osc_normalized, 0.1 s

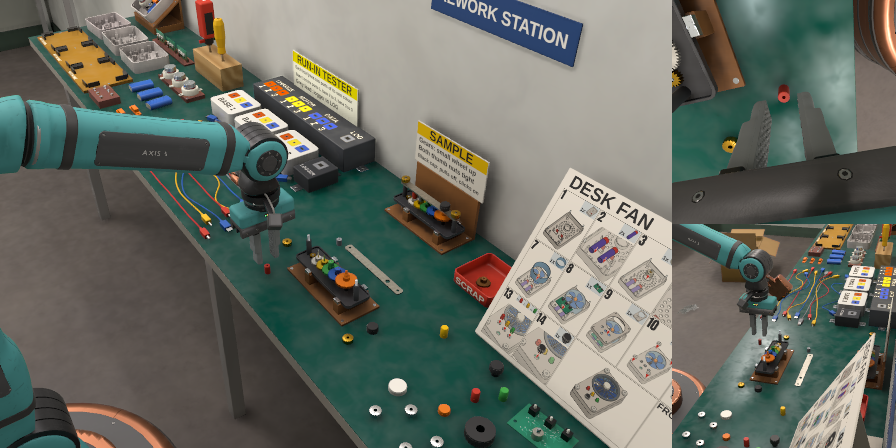R 526 -143 849, 0 0 -100, -96 26 0, 25. Camera -124 -869 1639, 61 52 -60, 64 -76 0

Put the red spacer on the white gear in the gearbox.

[0.000, -0.001, -0.005, 0.000, 0.000, 0.000, 0.55]
